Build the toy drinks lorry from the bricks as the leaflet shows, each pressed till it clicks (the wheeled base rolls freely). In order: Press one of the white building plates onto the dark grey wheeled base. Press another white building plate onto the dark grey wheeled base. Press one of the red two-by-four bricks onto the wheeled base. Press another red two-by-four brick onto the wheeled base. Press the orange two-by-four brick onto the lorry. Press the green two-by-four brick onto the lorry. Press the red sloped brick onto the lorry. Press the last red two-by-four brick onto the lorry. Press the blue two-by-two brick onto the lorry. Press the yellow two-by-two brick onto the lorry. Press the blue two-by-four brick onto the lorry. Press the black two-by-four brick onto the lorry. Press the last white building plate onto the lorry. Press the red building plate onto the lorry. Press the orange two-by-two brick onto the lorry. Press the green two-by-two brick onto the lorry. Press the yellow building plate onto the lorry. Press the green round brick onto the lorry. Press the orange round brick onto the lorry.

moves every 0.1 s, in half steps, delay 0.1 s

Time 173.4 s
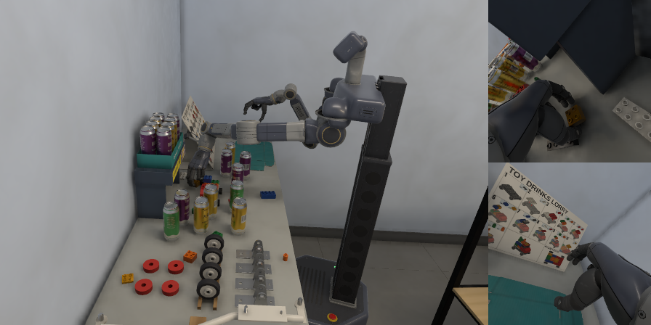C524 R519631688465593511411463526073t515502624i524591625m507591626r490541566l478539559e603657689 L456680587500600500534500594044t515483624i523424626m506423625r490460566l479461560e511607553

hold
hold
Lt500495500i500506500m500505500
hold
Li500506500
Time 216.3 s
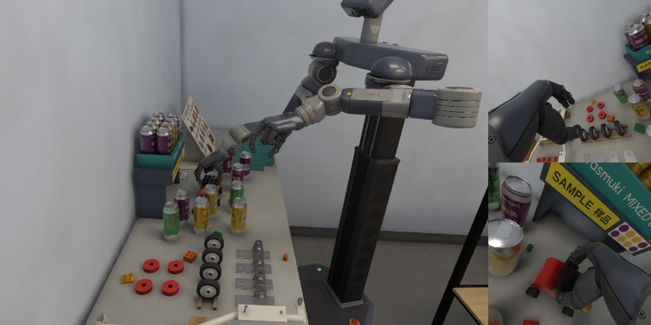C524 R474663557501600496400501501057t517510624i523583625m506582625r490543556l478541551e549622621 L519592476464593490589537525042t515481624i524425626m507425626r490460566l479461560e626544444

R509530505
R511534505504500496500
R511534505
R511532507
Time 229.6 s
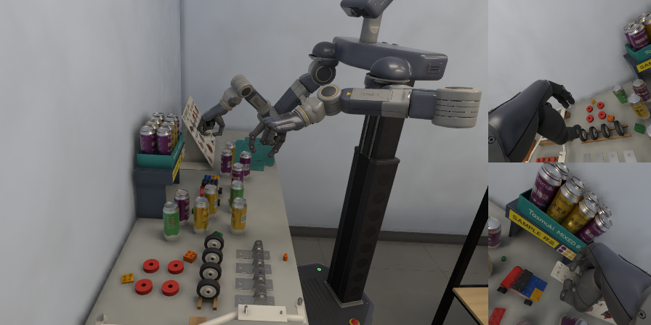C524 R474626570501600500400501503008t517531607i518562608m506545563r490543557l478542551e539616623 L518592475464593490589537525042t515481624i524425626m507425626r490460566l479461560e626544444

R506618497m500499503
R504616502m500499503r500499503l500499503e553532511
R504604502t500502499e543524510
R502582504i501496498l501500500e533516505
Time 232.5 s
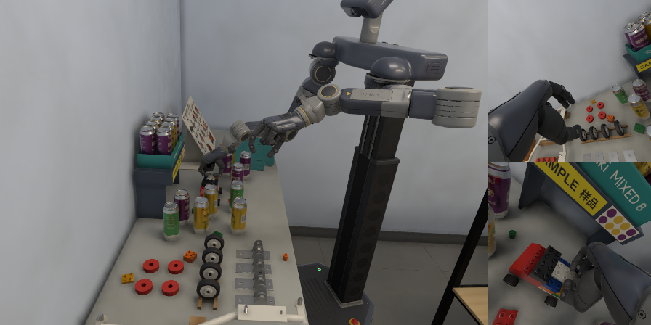C524 R475664569501600500400501502008t517530607i518562608m506544567r490542560l479541554e555625625 L518592475464593490589537525042t515481624i524425626m507425626r490460566l479461560e626544444

R500502502
hold
R502502502
R502506504500498500500t500502499
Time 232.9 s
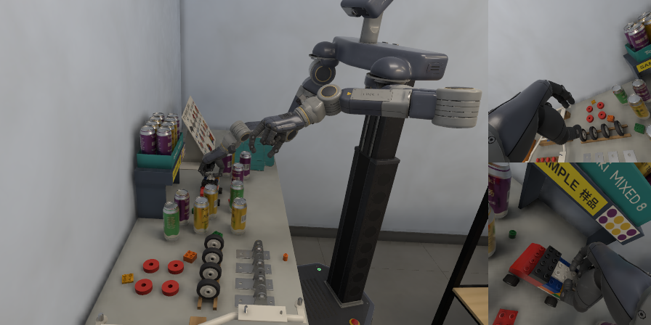C524 R475664569501600500400501502008t517530607i518562608m506544567r490542560l479541554e555625625 L518592475464593490589537525042t515481624i524425626m507425626r490460566l479461560e626544444

R504512504i501496498r500500499l500500499
R506516503500500498500t500503499m500500499r500500498
R506520503i501495498m500500498l500500498
R507524505502500496500t500503499m500500497r500501498l500501498
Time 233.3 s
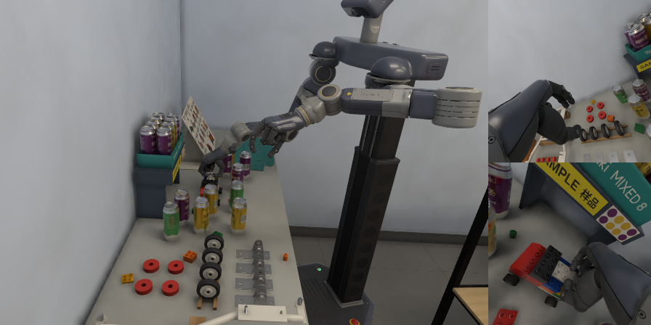C524 R475665569501600500400501501007t517531606i518563607m506544567r490542559l479541553e556625625 L519592475464593490589537525042t515481624i524425626m507425626r490460566l479461560e626544444

R509528505r499501498
R509532505t501504499m500501498
R511534505504500496500i501494500m500501498r500501498l500500499
R511534507
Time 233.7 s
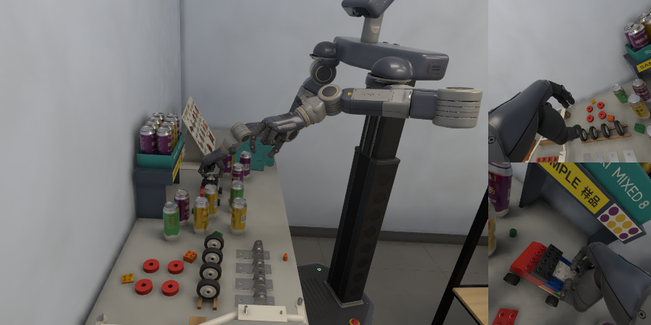C524 R475666569500600500400500501008t518531605i518563606m507545564r490543557l478542552e556626625 L519592475464593490589537525042t515481624i524425626m507425626r490460566l479461560e626544444

R513538507503500494500
R500500502500500498500
hold
hold
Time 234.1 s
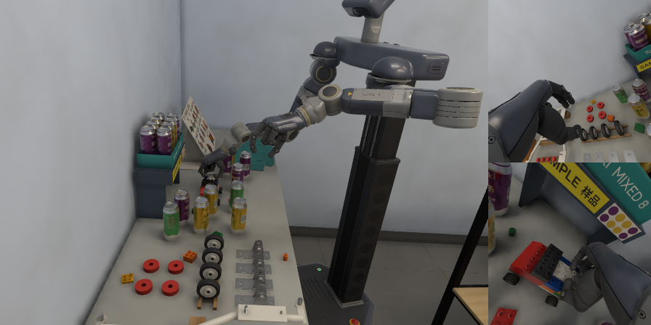C524 R475665569501600500400501501008t518530606i518562607m507545563r490543556l478542551e556626625 L518592475464593490589537525042t515481624i524425626m507425626r490460566l479461560e626544444

Rt500505498
hold
hold
hold
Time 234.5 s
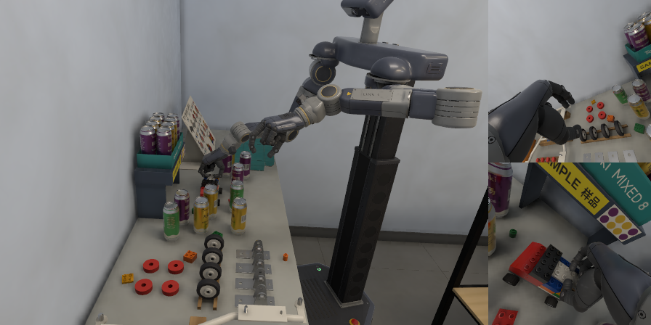C524 R475665569500600500400500501008t518530607i518562607m507545563r490543556l478542551e556626625 L518592475464593490589537525042t515481624i524425626m507425626r490460566l479461560e626544444

hold
R504502502500500498500t500504498i500497498
Rt500501500i500499500
R502500502t500499500i500501500
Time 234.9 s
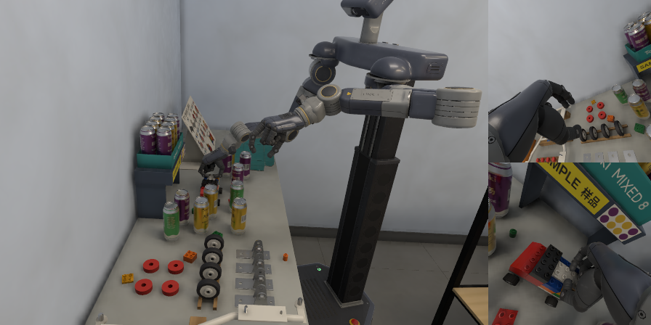C524 R475665569501600500400501501008t518531607i518562607m507545563r490543556l478542551e556626625 L518592475464593490589537525042t515481624i524425626m507425626r490460566l479461560e626544444

R502494504t500497500i500502500
R502478502t500496501i500503500
R502464502t500498500m500500501r500500501
R502472502m500499505r500498504l501499504
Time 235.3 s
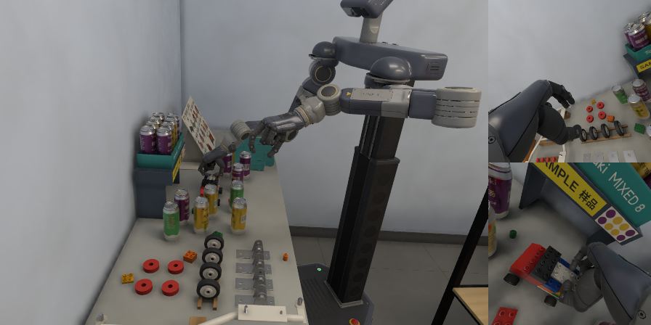C524 R475661569501600500400501501013t518527607i518565607m507545563r490543556l478542551e555625625 L518592475464593490589537525042t515481624i524425626m507425626r490460566l479461560e626544444

Rm500498507r500499503l500499503
Rm500498508r500498506l501498506
R500500502m500500506l500499503
Rm500500504r500500504l500500503
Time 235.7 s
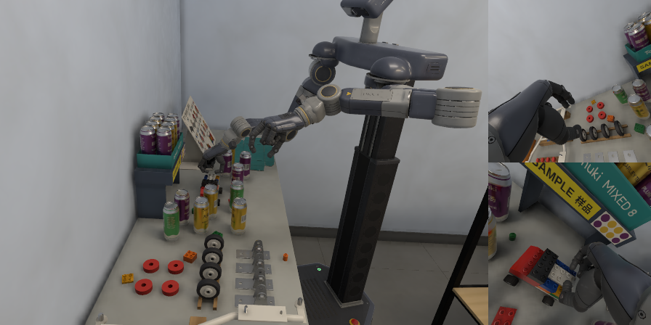C524 R475660569501600500400501501011t518528607i518565607m507543571r490541562l479539556e555625625 L518592475464593490589537525042t515481624i524425626m507425626r490460566l479461560e626544444

Rm500501503r500500502l500500502
Rm500500502r500500502l501499502
Rl501499502
Rr500500502
Rr500499501
Rr500499501
hold
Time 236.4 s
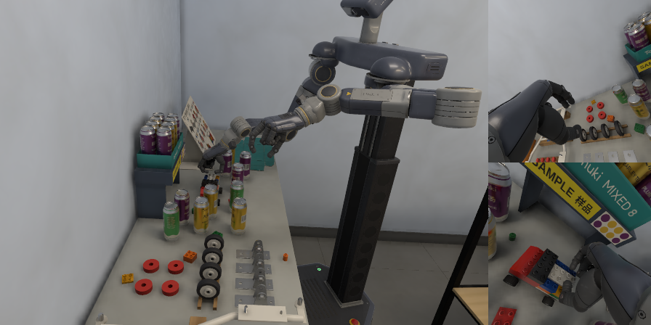C524 R475660569501600500400501501012t518528607i518565607m507543574r490540566l479539559e555625625 L518592475464593490589537525042t515481624i524425626m507425626r490460566l479461560e626544444

R502486502t499493500i499508500
R504460502
R524444494504496500500
R556444481510488501500i499502500
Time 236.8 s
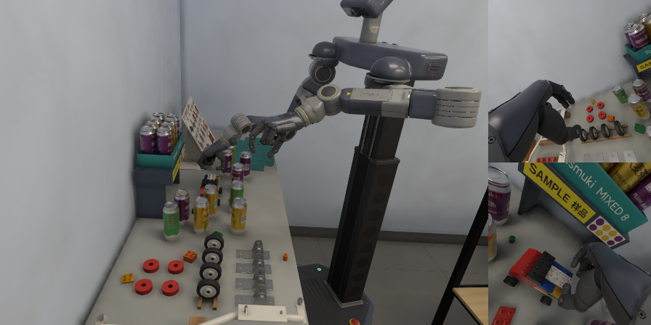C524 R477653569501600501400501500022t517521607i517573607m507543574r490540566l479539559e554625624 L518592476464593490589537525042t515481624i524425626m507425626r490460566l479461560e626544444

R582462470514484501500
R593486467514482501500
R593516467514482501500e532512497
R586544470514484501500
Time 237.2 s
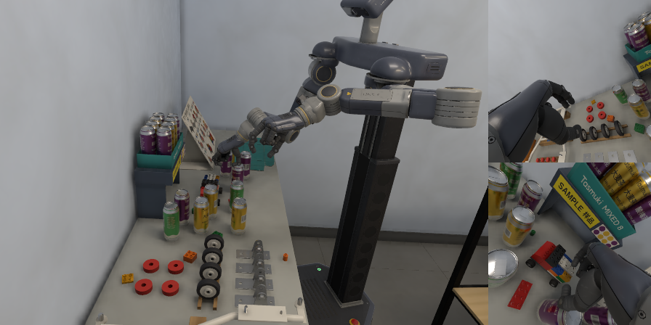C524 R496650562499599512401501487022t517521607i516573607m507543574r490540566l479539559e559627623 L518592475464593490589537525042t515481624i524425626m507425626r490460566l479461560e626544444

R562568478510486501500
R535588489504492502500
R514590499
R506574501500500500500
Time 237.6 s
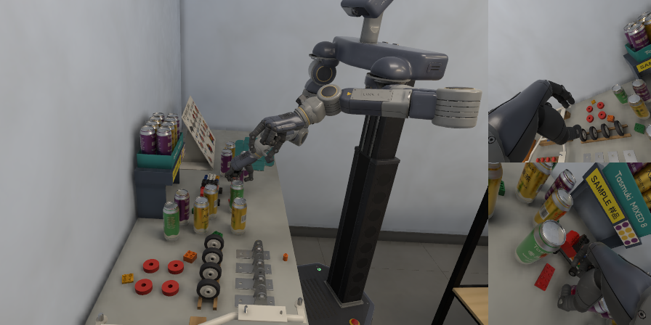C524 R505667558498599517402501481022t517521607i516573607m507543574r490540566l479539559e570630623 L518592475464593490589537525042t515481624i524425626m507425626r490460566l479461560e626544444

R502546502500500500500
R500518502
hold
hold
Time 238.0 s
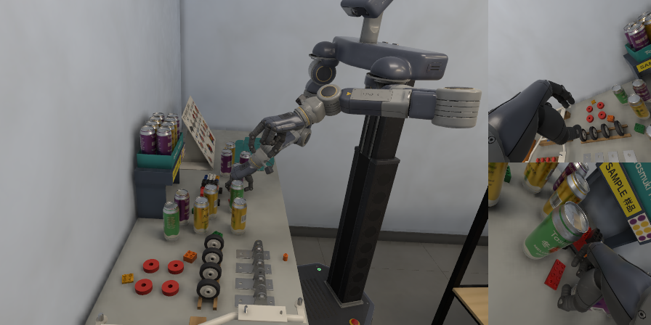C524 R505673558498599517402501481022t517521607i516573607m507543574r490540566l479539559e571630623 L518592475464593490589537525042t515481624i524425626m507425626r490460566l479461560e626544444

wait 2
R500526502
R498548502
R498548502
R500538502
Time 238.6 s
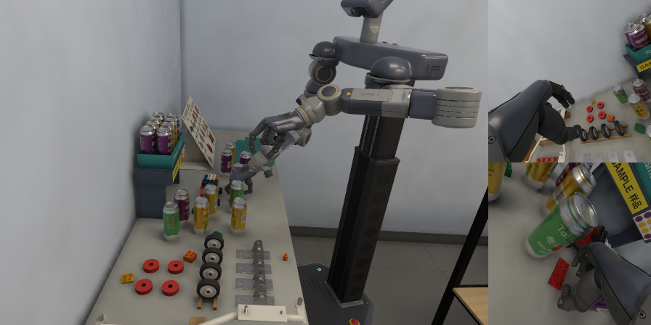C524 R504680558498598517402501481022t517521607i516573607m507543574r490540566l479539559e572630623 L518592475464593490589537525042t515481624i524425626m507425626r490460566l479461560e626544444

R502524502
R502512502
Ri500501501
hold
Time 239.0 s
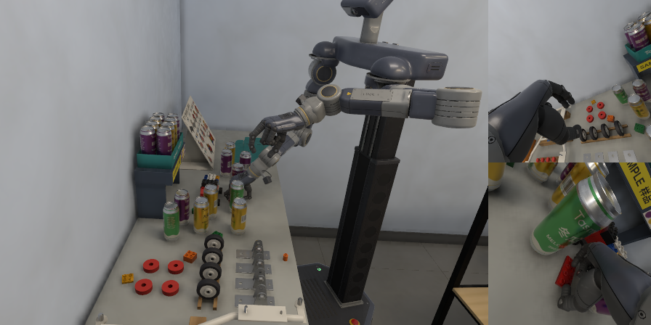C524 R504684558497599517402500481022t517521607i517572607m507543574r490540566l479539559e572630623 L519592475464593490589537525042t515481624i524425626m507425626r490460566l479461560e626544444

R502506504
hold
Rt500505500i500497502
hold
Ri500501501
Rt500502499i500499500
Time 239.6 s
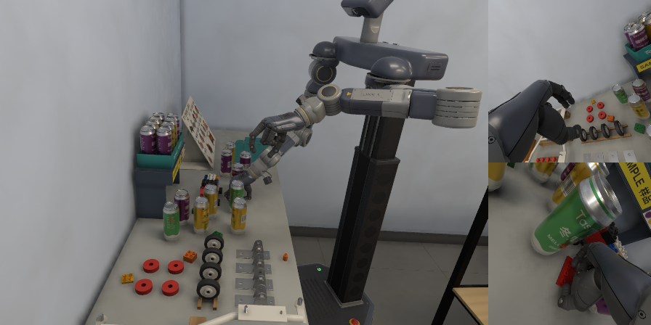C524 R504684558497599517402500481020t517522607i517571608m507543574r490540566l479539559e572630623 L518592475464593490589537525042t515481624i524425626m507425626r490460566l479461560e626544444

Rt500504498i501496498m500500497r500500498l500501498
Rt500506498i501493498r500500497l501500497
Rm500500497
Rt500507498m500500497r500500497l501500497
Rm500500497r500500497
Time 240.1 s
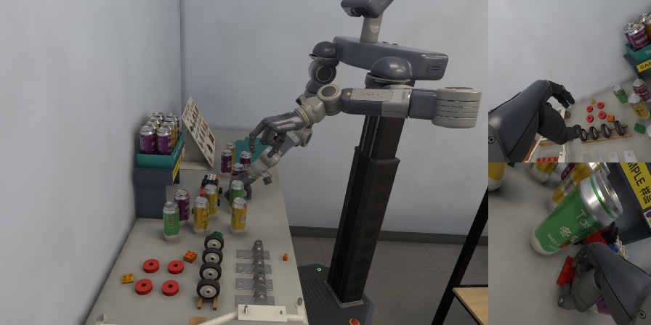C524 R504684558497599516402500481020t517522607i517571607m507544571r491540563l479539557e572630623 L518592475464593490589537525042t515481624i524425626m507425626r490460566l479461560e626544444

Rm500500497l500500498
Rm500500497r499500497l500500498
hold
R502500504m500500497r500501497l500501498
hold
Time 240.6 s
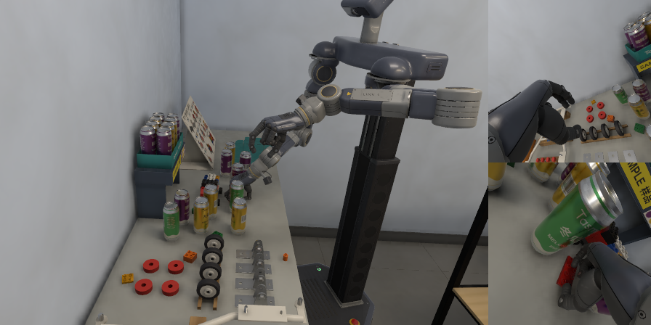C524 R504684558497599517402500481020t517522607i517571607m507544567r490540559l479539553e573630623 L518592475464593490589537525042t515481624i524425626m507425626r490460566l479461560e626544444

Rm500500497r500501498l500501498
hold
hold
R500496504m500501499r500501499l500501499
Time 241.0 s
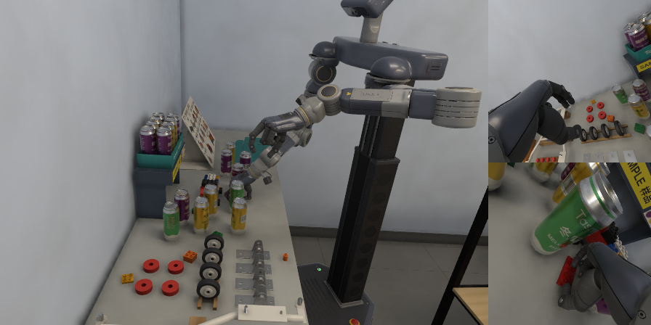C524 R504684558497599517402500481020t517522607i517571607m507544564r490541557l479541551e573630623 L518592475464593490589537525042t515481624i524425626m507425626r490460566l479461560e626544444

R500486504
R500464504t501505498i501495499r500502499e490498503
R500440502t500503499i500497499e486498503
R500410502t500502499i500498499m500500501r499501501l500500501e478496500
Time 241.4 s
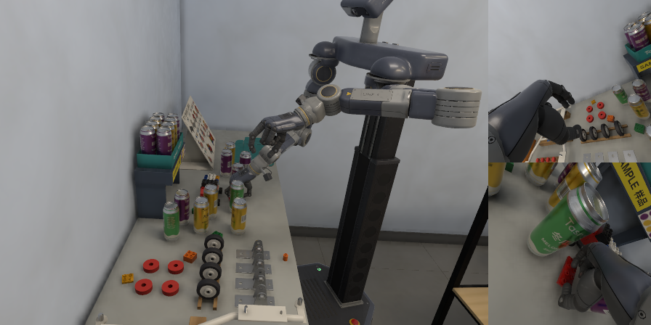C524 R504677558497599517402501481019t517523606i517571607m507545563r490542556l478541551e571630623 L518592475464593490589537525042t515481624i524425626m507425626r490460566l479461560e626544444

R496390502500502500500m500500502l500500502e460490498
R466396501500510500500r500500502
R432418500500518498500t500503499i500496499r500500501
R401452497500520498500t500502499i500497499l501500500
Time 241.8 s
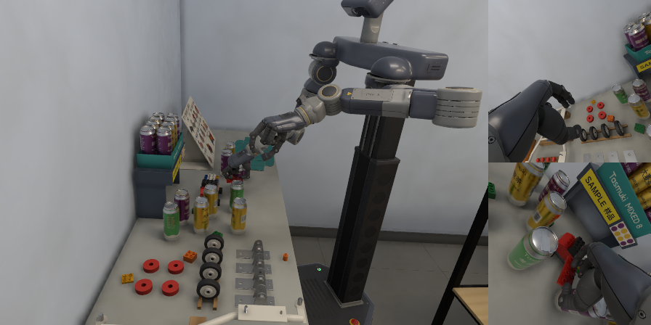C524 R497656558499599517401501488019t517523606i517571607m507545565r490543558l478541552e557626621 L519592475464593490589537525042t515481624i524425626m507425626r490460566l479461560e626544444

R389486496500522498500t500502500
R411512498500520500500
R446528501498516502500t500503499
R476522502498508502500t501504499i501496499m500500499r500500499
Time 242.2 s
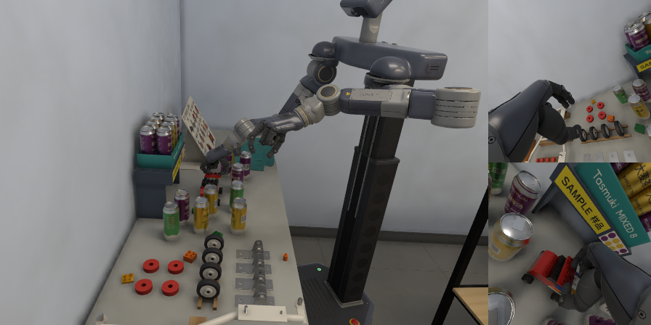C524 R477657557502599517400502503019t517523607i517570607m507545565r490543558l479541552e544619615 L518592475464593490589537525042t515481624i524425626m507425626r490460566l479461560e626544444

Rt501505499i501495499l500500499 L504498504
Rt501504499i501496499m500500498r500501498
Rt500502499i500498499m500500499r500500499
R500502504m500500501r500500501l500500501
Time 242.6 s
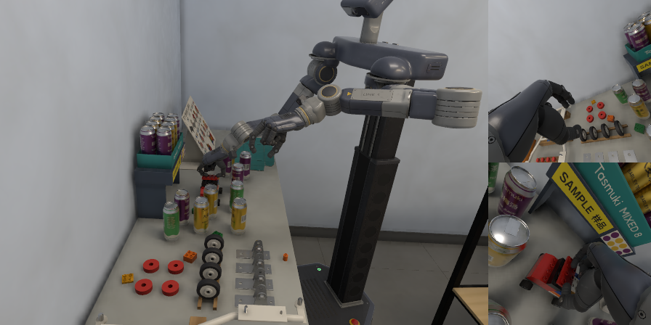C524 R477658557502599516400501503019t517523607i517570607m507545563r490543556l478542551e544619615 L518592475464593490589537525042t515481624i524425626m507425626r490460566l479461560e626544444

R500510504502498502500
R502516504502496504500m500500502
R504510502
R502502502500500502500
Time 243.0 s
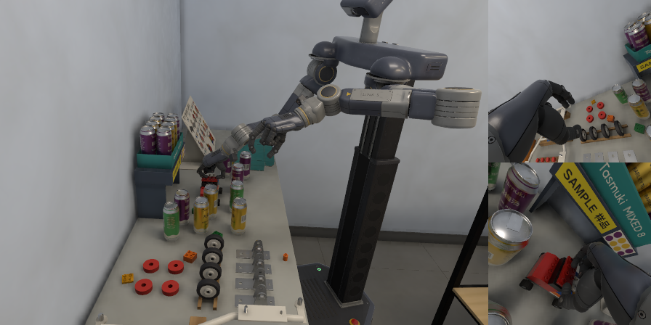C524 R477660557500598518400500502019t517523606i517571607m507545565r490543558l478542552e545620615 L518592475464593490589537525042t515481624i524425626m507425626r490460566l479461560e626544444

hold
hold
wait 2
R502498502500498502500
hold
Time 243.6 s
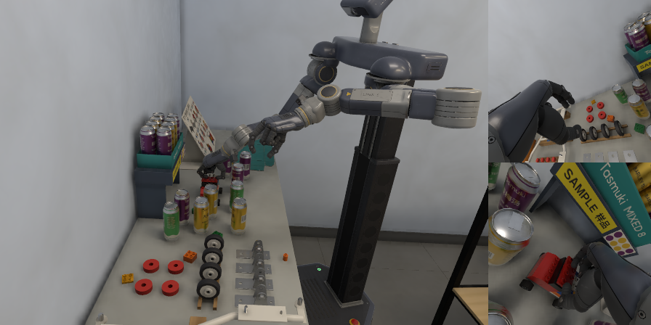C524 R477660557500598518400499502019t517523606i517571607m507545565r490543558l478542552e545620615 L518592475464593490589537525042t515481624i524425626m507425626r490460566l479461560e626544444

hold
R502502502
R502504502
R502504502
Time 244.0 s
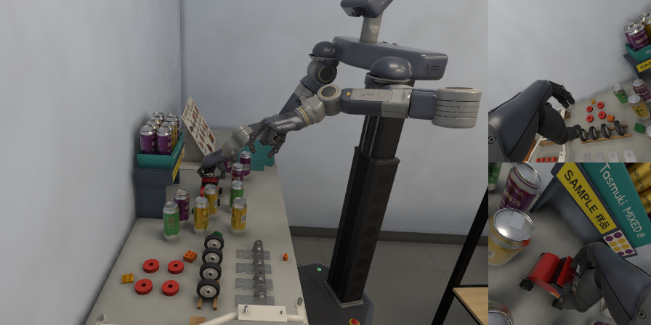C524 R477661557499598518400499501019t517523606i517571607m507545565r490543558l478542552e545620615 L518592475464593490589537525042t515481624i524425626m507425626r490460566l479461560e626544444

R502502504
R502500502
R500500500
R500500502
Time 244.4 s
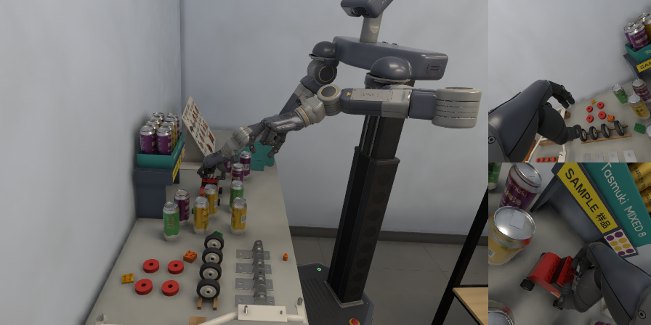C524 R477661557499598518400498501019t517523606i517571607m507545565r490543558l478542552e545620615 L518592475464593490589537525042t515481624i524425626m507425626r490460566l479461560e626544444

Rr500499501l501499501
R500502504t500502500
hold
R502508504i500497499
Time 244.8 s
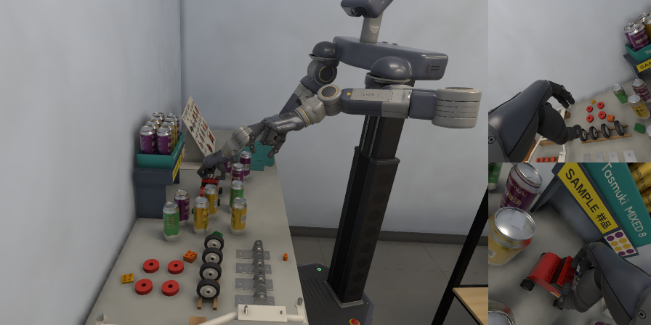C524 R477661557499598518400498501019t517523606i517571607m507545565r490542559l479541553e545620615 L518592475464593490589537525042t515481624i524425626m507425626r490460566l479461560e626544444

R502512504t500504499i500496499m500500499r500501499l500501499
R505516506502500498500r500501498
R505520506t500505499i501495499m500500498l500501498
R507524505502500496500t500506499i501494499r500501498
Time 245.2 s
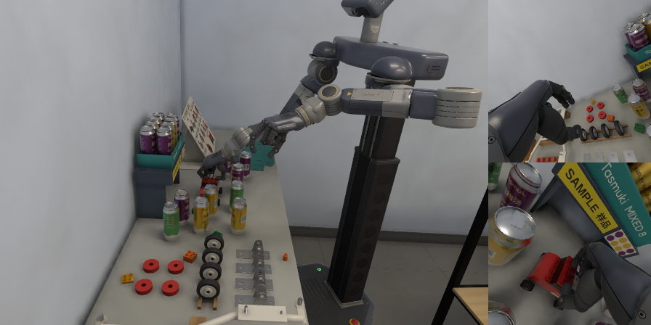C524 R477661557498598518400498501019t517523606i517571606m507545565r490542558l478541552e545620615 L519592475464593490589537525042t515481624i524425626m507425626r490460566l479461560e626544444

R507528505
R507530507
R509534509
R509538509503502494500
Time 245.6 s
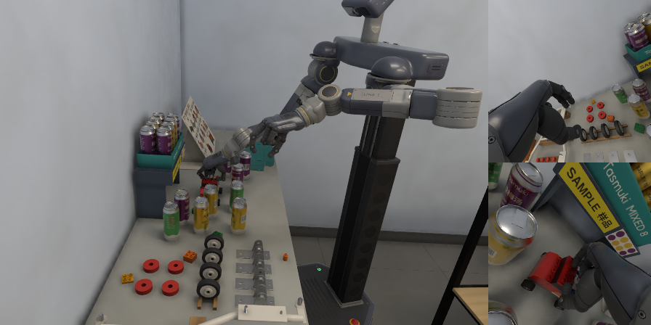C524 R477662557498598518400498501019t517523605i517571606m507545563r490543556l478542551e546620615 L519592475464593490589537525042t515481624i524425626m507425626r490460566l479461560e626544444

R498500502500500500500
R498500502500500498500
R498502504
R503502506t501507498
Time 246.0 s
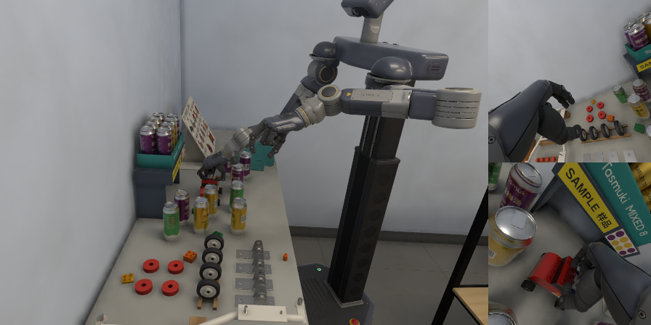C524 R476662557498598517400498502019t516523606i517570607m507545563r490543556l478542551e546620615 L518592475464593490589537525042t515481624i524425626m507425626r490460566l479461560e626544444

hold
hold
hold
hold
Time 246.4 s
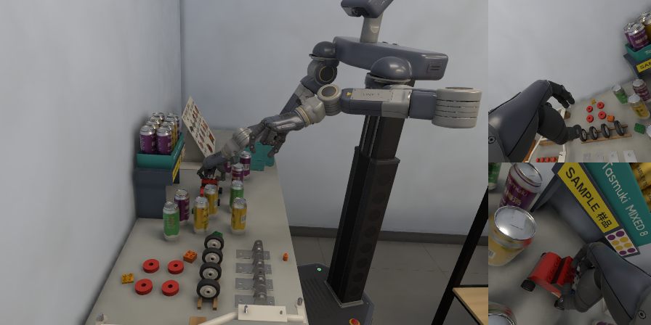C524 R477662557498598517400498502019t517523606i517570607m507545563r490543556l478542551e546620615 L518592475464593490589537525042t515481624i524425626m507425626r490460566l479461560e626544444

R502502504502500498500
R505506506
R505512506
R507516505502500498500
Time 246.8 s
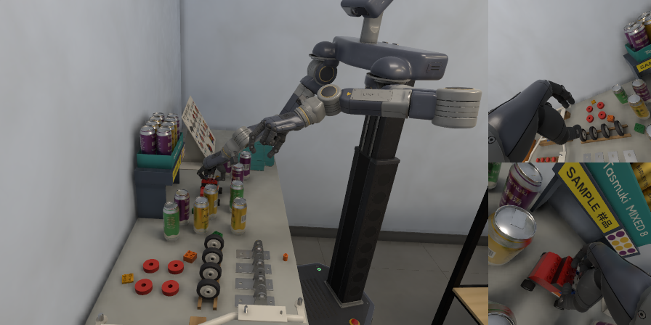C524 R477662557498598518400498501019t517523606i517571607m507545563r490543556l478542551e546620615 L518592475464593490589537525042t515481624i524425626m507425626r490460566l479461560e626544444

R507520505502500496500 L500500502
R507524505
R507528507
R509532509503500494500
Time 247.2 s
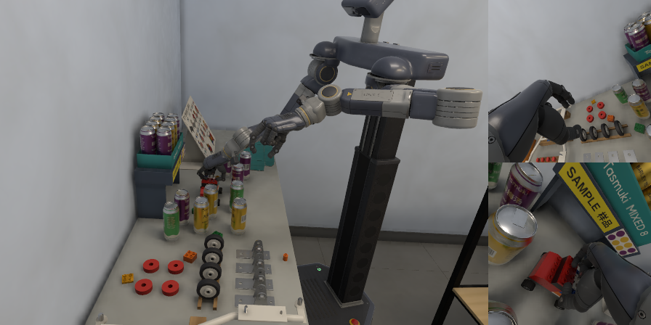C524 R477662557498598518400497501019t517524605i517572606m507545563r490543556l478542551e546620615 L519592475464593490589537525042t515481624i524425626m507425626r490460566l479461560e626544444

R509538509
R509542509
R511546511503502492500
R511550511505502489500
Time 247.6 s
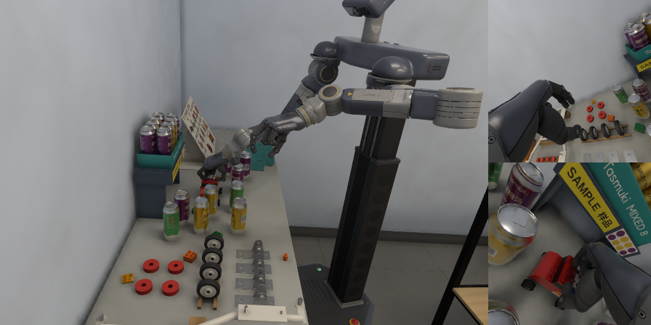C524 R477663557497598518400497501019t517524604i517572605m507545563r490543556l478542551e546620615 L519592475464593490589538525042t515481624i524425626m507425626r490460566l479461560e626545444

R496502500500500500500
hold
R496506502
L502498502
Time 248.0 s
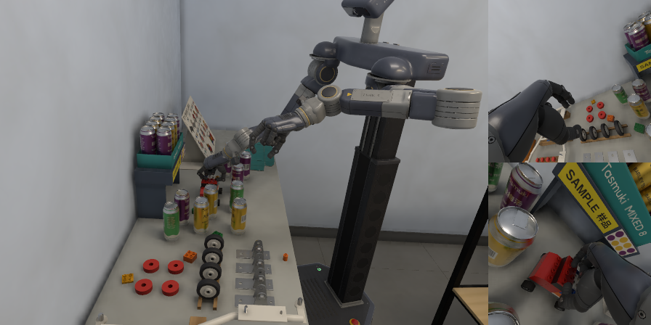C524 R477662556496598517400496501019t517523605i517571607m507545563r490543556l478542551e546621615 L518592475464593490589537525042t515481624i524425626m507425626r490460566l479461560e626544444

hold
hold
hold
R498506504i501495499
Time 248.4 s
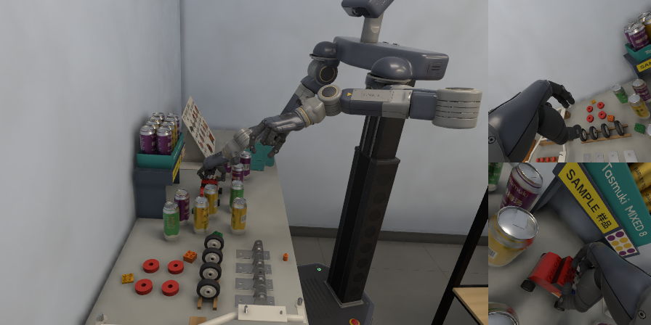C524 R477662557496598517400496501019t517523605i517571607m507545563r490543556l478542551e546621615 L518592475464593490589537525042t515481624i524425626m507425626r490460566l479461560e626545444

R498504504t500503500i500498500
R499500506t500499500i500501500
R499494506t500498500i500502500
R498478504
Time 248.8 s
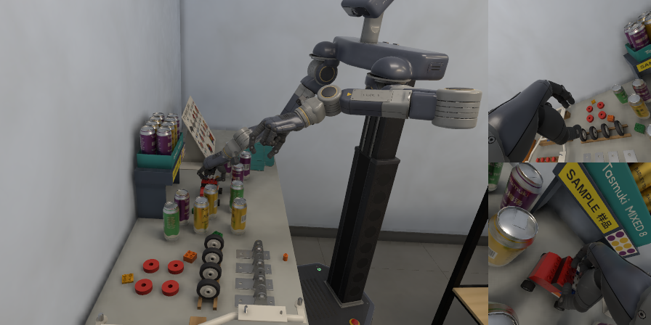C524 R476662557497598518400497501020t517523606i517571607m507545563r490543556l478542551e546621615 L518592475464593490589537525042t515481624i524425626m507425626r490460566l479461560e626545444

R500464502
R504472502t500499500m500499502r500499502l500499501
R504488502i500501500m500499506r500498503
Ri500501501r500497505l500498505
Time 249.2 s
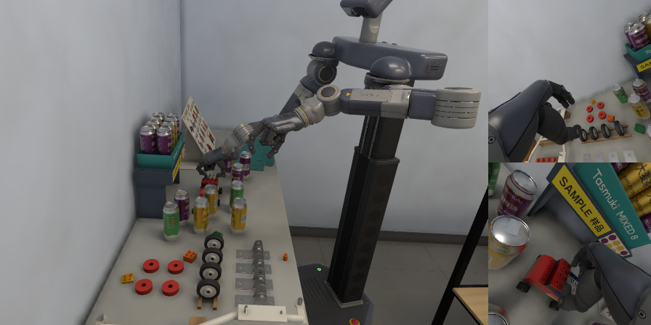C524 R476657557497598517400497501022t517521606i517573607m507544564r490543557l478541552e545620615 L518592475464593490589537525042t515481624i524425626m507425626r490460566l479461560e626544444

Rt500499501m500500506r500498506l500499504
R500496502m500500505
R500474502m500500505r500500504l501500502
R500452502
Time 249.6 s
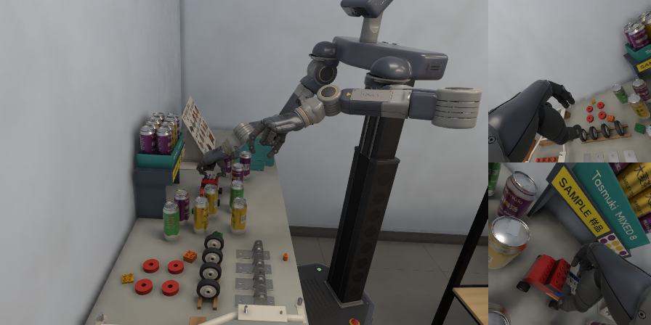C524 R476656557497598518400497501023t517520606i517574608m507543572r490540563l478540556e545620615 L518592475464593490589537525042t515481624i524425626m507425626r490460566l479461560e626544444

R502442502r500500502l500500502
R502448504l500500502
R500468504
hold
